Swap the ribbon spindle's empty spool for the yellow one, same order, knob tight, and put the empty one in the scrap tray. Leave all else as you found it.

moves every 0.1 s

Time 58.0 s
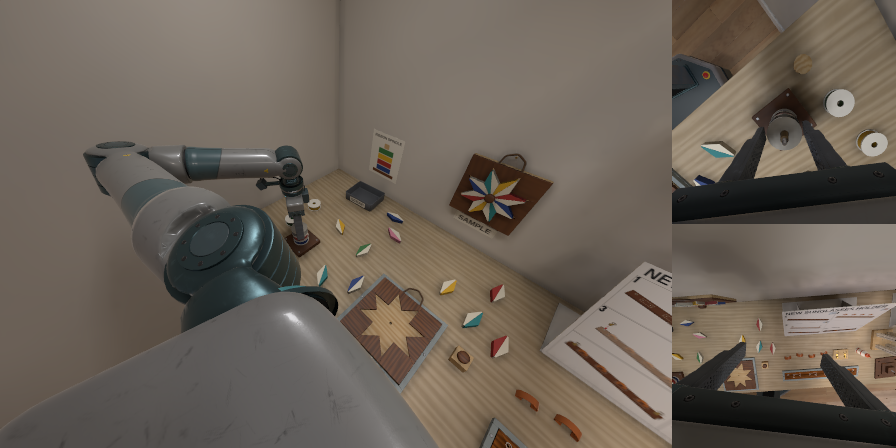C546 R649535306500600500551500414128e602495240 L466647383500600500477500597061e389564350 E560546

hold
L500499499500500500497
hold
L500499499500500500497
hold
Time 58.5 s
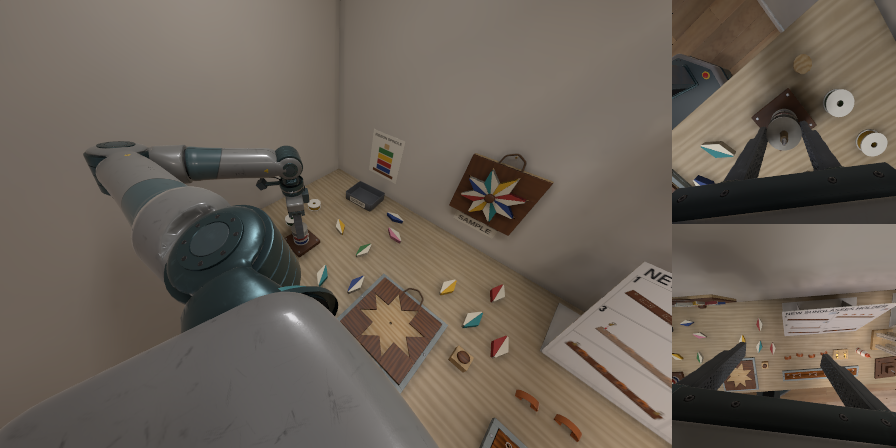C546 R649535306500600500551500414128e602495240 L466647383500600500477500597056e389564350 E560546

L499499499500500500497
hold
L499497499
L500492499
L500484499
L500473498
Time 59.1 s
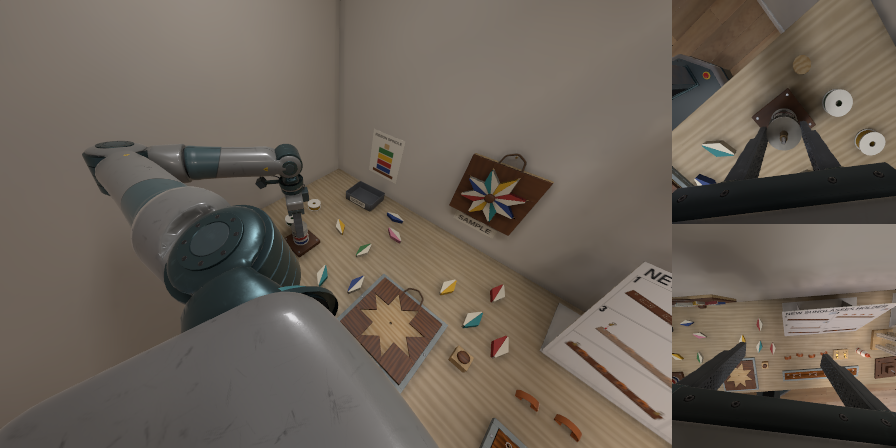C546 R649535306500600500551500414128e602495240 L466645383500600500477500597055e389564350 E560546

L500463498e498499498
L500455498e499500499
L502453501500504500500e504500504
L508456507500512500500e509496512
L516465515500523501500e518493523
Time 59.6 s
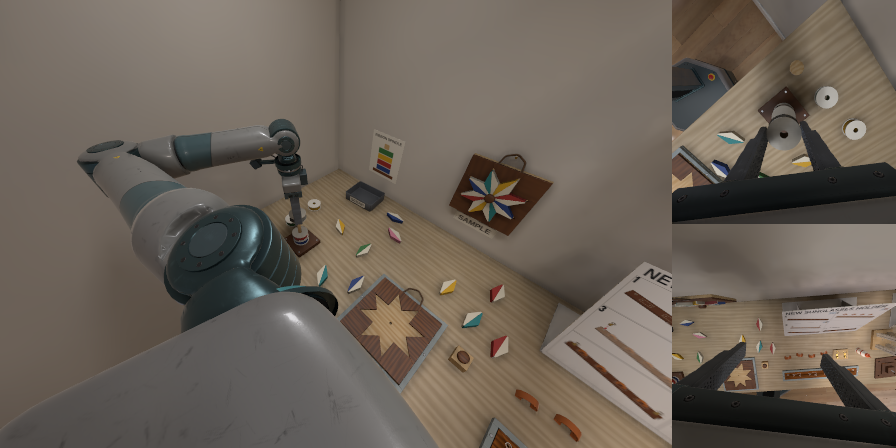C546 R649535306500600500551500414128e602495240 L467630383500600500479500598055e389563350 E560546

L528479527500538501500e528491534
L537491536500551501500
L544499542500561500500
L547502545500566500500
L548502546501568500500
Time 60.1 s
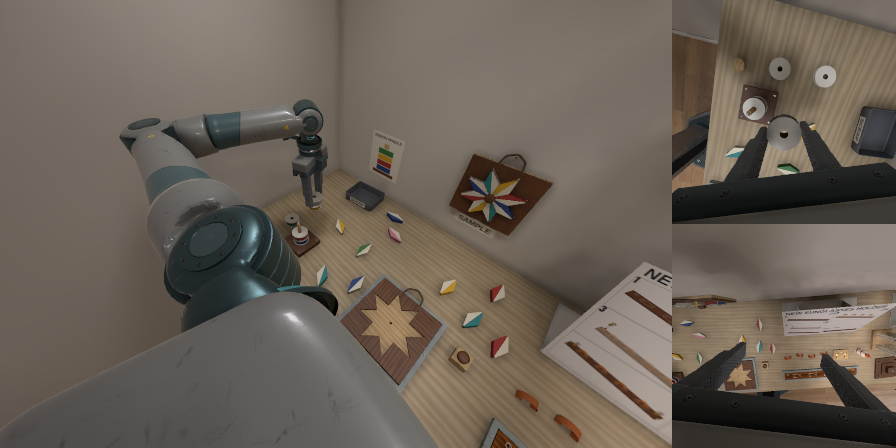C546 R649535306500600500551500414128e602495240 L482624398500600499550501586055e404558365 E560546

L548502547501567500500
L548503547501566499500
L547506547501562499500
L547512546501556499500
L546517545501548500500e561492527
